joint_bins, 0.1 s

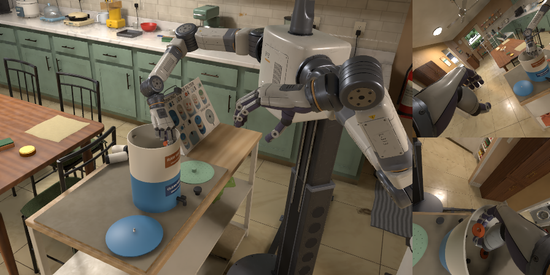R joints 84 52 -109 100 120 -49 -71, 461 -168 1073, 0 0 -100, -19 98 0, 31, tips 15 24 125, 24 70 125, 6 69 125, -10 41 58, -22 41 53. L joints -3 70 53 108 115 -88 -24, 394 428 1432, 30 -28 -91, -66 63 -41, 50, tips 15 -14 125, 21 -79 125, 4 -79 125, -13 -80 121, -27 -82 110. Torso joints 922. Base. Camera 707 1023 1776, -28 -83 -49, -95 31 3

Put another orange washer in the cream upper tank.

121 126 129 123 128 130 123 74 128 128 128 128 128 128 128 128 128 128 128 128 128 128 129 128 128 128 128 128 128 128 132 128 128 128 128 128 128 128 128 128 128 128 128 128 128 128 128 128 128 128
